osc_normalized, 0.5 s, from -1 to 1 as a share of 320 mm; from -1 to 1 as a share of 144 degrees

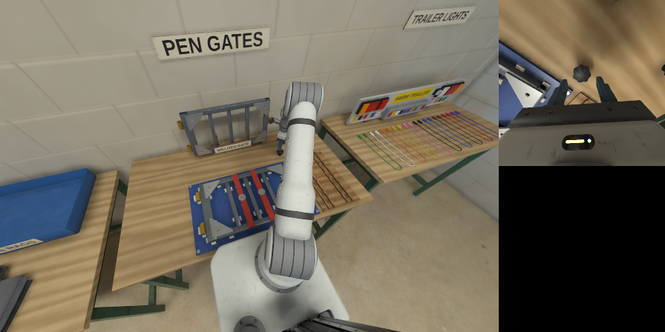R 631 -288 74, 0 0 -100, 71 -71 -1, 55. Base. Camera -4 126 776, 60 -20 -78, -31 -95 0

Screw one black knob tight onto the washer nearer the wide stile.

[0.001, 0.000, -0.149, 0.000, 0.000, 0.000, 0.00, 0.000, 0.000, 0.000]
